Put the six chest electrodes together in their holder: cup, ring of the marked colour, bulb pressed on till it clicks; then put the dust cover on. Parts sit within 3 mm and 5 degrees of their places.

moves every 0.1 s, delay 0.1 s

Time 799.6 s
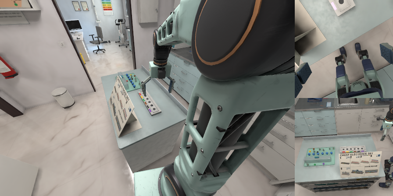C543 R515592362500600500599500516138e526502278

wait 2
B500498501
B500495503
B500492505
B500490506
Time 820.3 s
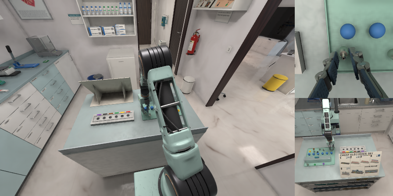C543 R495664388500600500592500539026e506532327

hold
R500500499500500500474
hold
hold
hold
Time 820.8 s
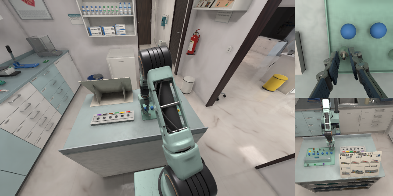C543 R495664388500600500592500539018e506532327

hold
hold
R500498500
R498489500
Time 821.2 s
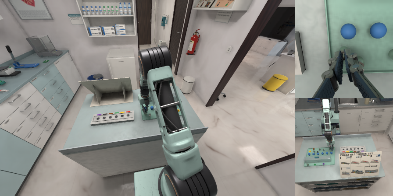C543 R495664388500600500592500539007e506532327

R493480499500499500500
R476478497500495501500
R460483494500491501500
R451491494500486502500e482500492
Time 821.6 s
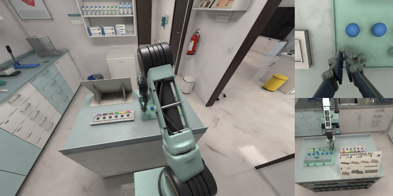C543 R490658387499600500591501541007e505529324

R448496493501483503500e483503495
R447499492501482503500
R447498493502481504500
R447499492502481504500
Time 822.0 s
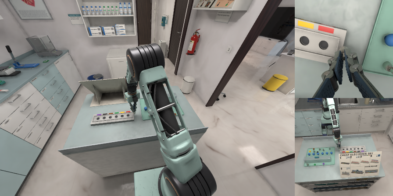C543 R468655384496600501579503562007e498530321

R447499492502482504500
R446499492502482504500
R447499493502482504500
R448499493502481503500
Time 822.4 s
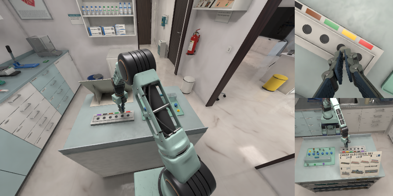C543 R445654380490600501558504581007e492533321

R447499493503481503500
R447499492503482504500
R447500492504482504500
R447501493504483504500
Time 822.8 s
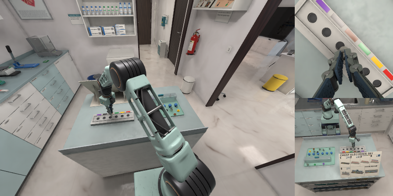C543 R422654377486599501533503594007e485540322

R449502492503486503500
R461505494502492502500
R476507497501497501500
R488505499
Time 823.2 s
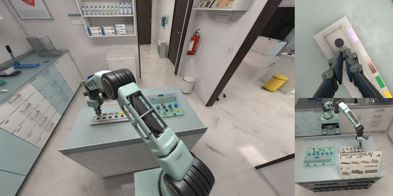C543 R402655373482598502513500599007e476549321

hold
hold
hold
R500500498
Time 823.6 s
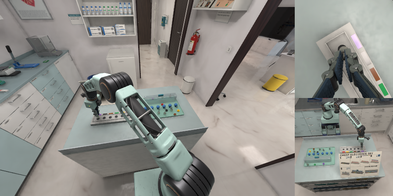C543 R398656373482598502513500599007e474552322

R499501496
R498503497
R498506499
R499507500
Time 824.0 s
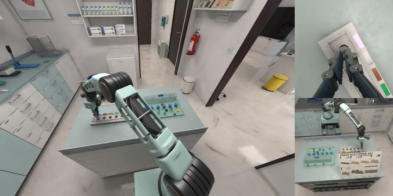C543 R398657372481598502513500599007e474551321

R500506500
R500504500500500499500
R499503500500500497500
R497503501499500493500
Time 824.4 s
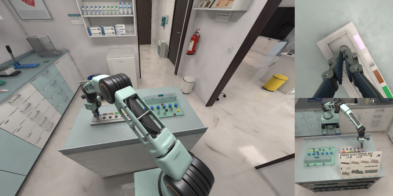C543 R398659372482598502513500599007e473553322

R497504501499500490500
R496504501499500489500
R497504500499500491500
R499503500499500495500
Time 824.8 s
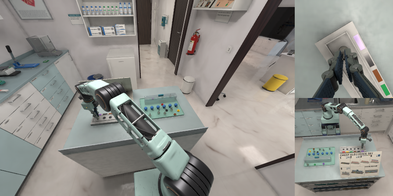C543 R396660372495600501513500599007e466564320

R500501500500500498500
hold
hold
R501500500500500500514
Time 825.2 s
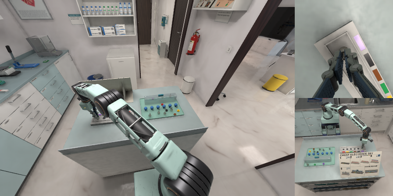C543 R396661372500600500513500599007e463570320

R501500500500500500513
hold
hold
R499498500
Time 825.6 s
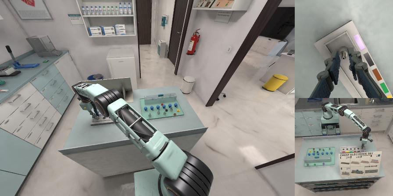C543 R396661372500600500513500599020e463570320

R500490500
R503482500
R517482502
R533490503500499500506
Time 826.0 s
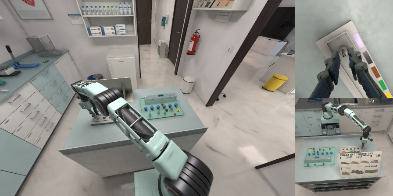C543 R397657372500600500513500599020e464567320

R546495504499498500500
R552496504499496500500
R554497505500496500500
R555499504500496499500
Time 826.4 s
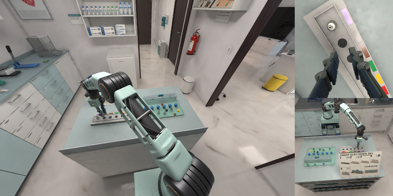C543 R414654374499600500509500600026e475549321

R556500504499496499500e527474500
R555500505499495499500
R555500505500495499500
R555500505500496499500
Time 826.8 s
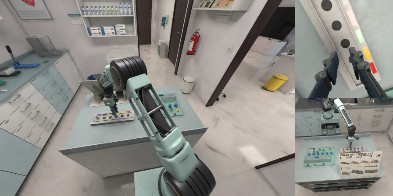C543 R438654376499600500503500600026e488537321

R555500505499496500500
R554500504499496500500
R554500504499496499500
R554500504500496499500
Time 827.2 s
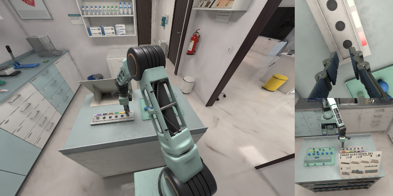C543 R462654378499600500496500600026e501529322

R554500505500495499500
R554500505500495500500
R555502505499496500500
R553502505500497499500
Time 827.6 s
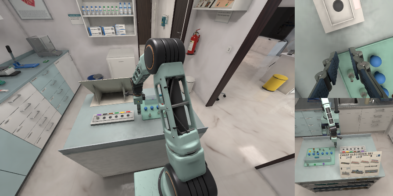C543 R486654381499600500489499599026e514525322

R541504503500498499500
R527506502
R513504501
hold
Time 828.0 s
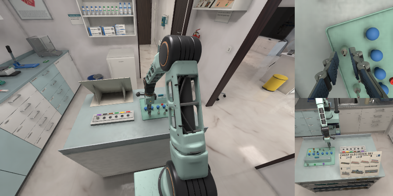C543 R504656383500600500486500599026e523524323

hold
hold
R500509500
R500518500
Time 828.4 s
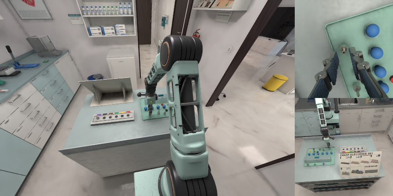C543 R505656382500600500486500599026e523524323

R500519500
R500514500
R500508500
hold
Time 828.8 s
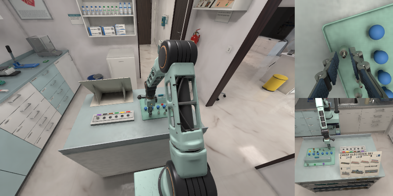C543 R505663382500600500486500599026e522528327

hold
R501500500500500500474
hold
R500500500
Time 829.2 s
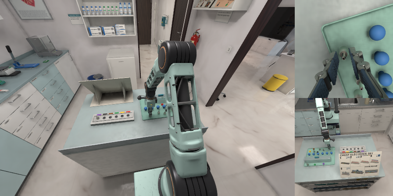C543 R505664383500600500486500599024e522528327

hold
hold
hold
R500498500
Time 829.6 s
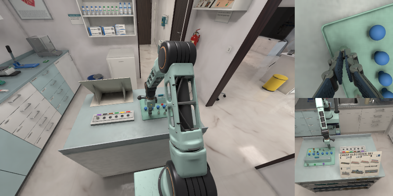C543 R505664382500600500486500599007e522528327

R498491500
R492484499
R476482498500500501500
R461485497
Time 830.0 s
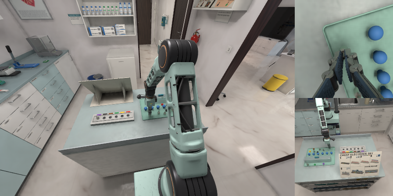C543 R504660382500600500486500599007e522526325

R451490497499500502500e478499495
R448493496499500503500
R448495496500500504500
R448497496500500504500
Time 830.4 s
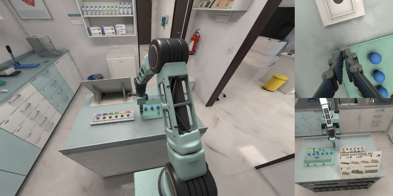C543 R485655381497600499486500599007e514526323

R447498496500500504500
R447499496499500504500
R447498496499500504500
R448499496500500504500
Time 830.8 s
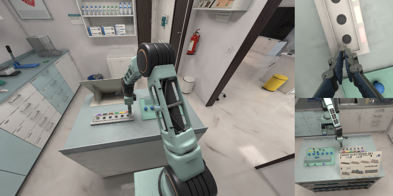C543 R461654379492600499486500599007e506529324

R448499496500500504500
R447499496500500504500
R448499496500500504500
R448500496500500504500
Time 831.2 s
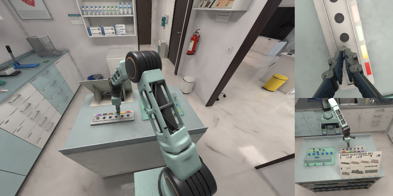C543 R439654377487599498486501599007e496535325

R448501496500500504500
R452502496500500503500
R464505497
R477507498
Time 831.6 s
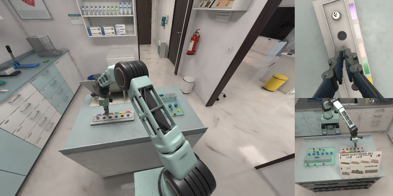C543 R417654375483598497486501599007e486543325

R490505500
R497501500501500501500
R500500500
hold
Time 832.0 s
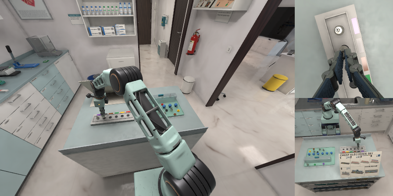C543 R410656374482598497486500599007e482547325

hold
R500504500
R500507500
R500508500
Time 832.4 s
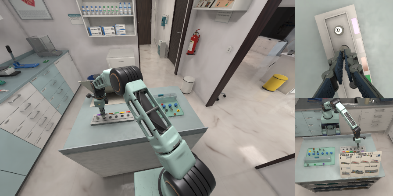C543 R410657374482598498486500599007e482547326

R500506501
R500504501501500498500
R499503500501500496500
R498503499501500493500
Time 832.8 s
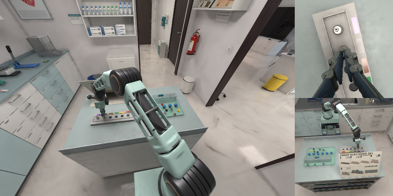C543 R410659374483598498486500599007e481549326

R497503499502501490500
R496503499502500489500
R496504499501500491500
R498503500501500495500
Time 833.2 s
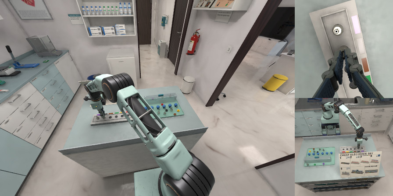C543 R409661374496600500486499599007e474555323

R499501500501500498500
hold
hold
R500500500500500500515
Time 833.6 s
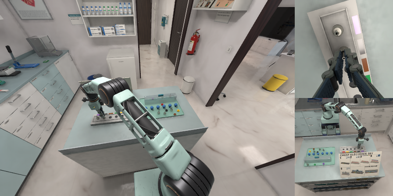C543 R408661374501600501486499599007e470558322

R500500500500500500513
hold
hold
R500499500
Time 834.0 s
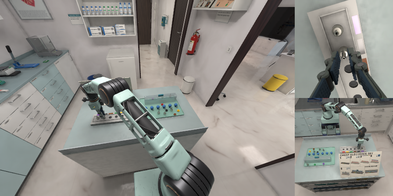C543 R408661374501600501486499599020e471558322

R500490501
R503482501
R516483502
R531490503499500500506
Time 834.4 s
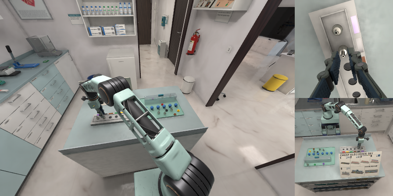C543 R409657374501600501486499599020e472555322

R544495506
R550497507
R553498507e526474500
R553499507
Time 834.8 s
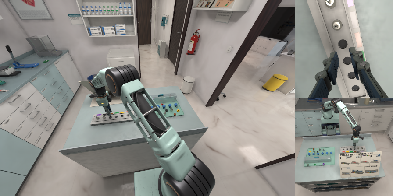C543 R426654377500600501486499599026e482544323

R553500507
R553500507
R552500506
R553500506
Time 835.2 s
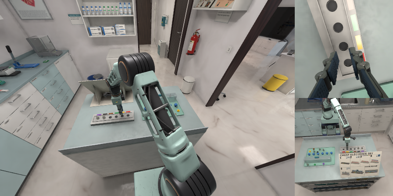C543 R449654380500600501486499599026e493534323

R553500507
R553500507
R553501507499500500500
R553501507
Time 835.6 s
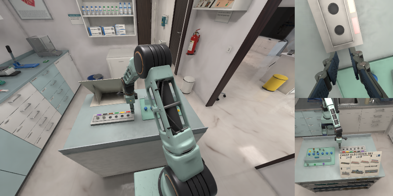C543 R472654383500600501486499599026e506529324

R553501507
R552500507
R553500506
R554501506
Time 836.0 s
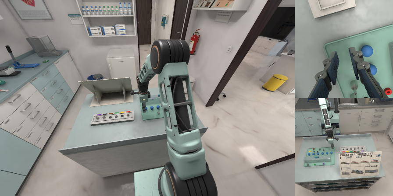C543 R495655386500600500486500599026e518527325

R553502507500500500500
R550503507
R539505505
R526505503
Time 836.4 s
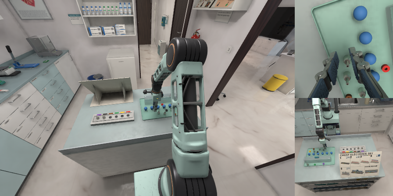C543 R518655389500600500486500599026e529526326

R513504502
hold
hold
hold
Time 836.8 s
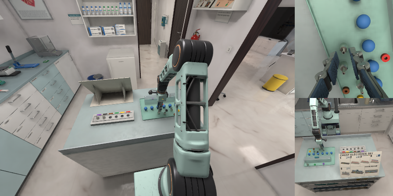C543 R525657390500600500486500599026e533527327

hold
R500508500e496504504
R499516500
R499517500
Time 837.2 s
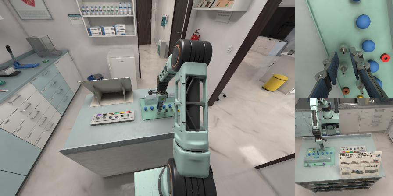C543 R525658390500600500486500599026e532528327

R500513500
R500507499
R500503500
hold
